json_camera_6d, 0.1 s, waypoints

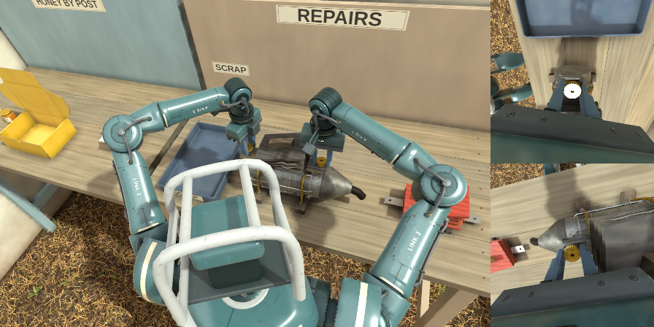R 216 -8 956, 13 64 76, -94 -18 31, 28. L 10 -50 1030, 15 64 75, 57 -67 47, 28. Base. Camera 921, -13 -64 -76
{"right": {"position": [0.216, -0.008, 0.956], "rotation": [-0.330, 0.746, -0.578, -0.935, -0.176, 0.307], "gripper": 0.028}, "left": {"position": [0.010, -0.050, 1.030], "rotation": [-0.806, -0.363, 0.467, 0.573, -0.674, 0.466], "gripper": 0.028}, "base": [0.000, 0.000, 0.000]}

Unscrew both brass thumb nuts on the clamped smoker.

{"right": {"position": [0.216, -0.008, 0.954], "rotation": [0.157, 0.743, -0.651, -0.980, 0.197, -0.011], "gripper": 0.038}, "left": {"position": [0.011, -0.051, 1.031], "rotation": [-0.982, 0.004, 0.189, 0.118, -0.770, 0.628], "gripper": 0.038}, "base": [0.000, 0.000, 0.000]}
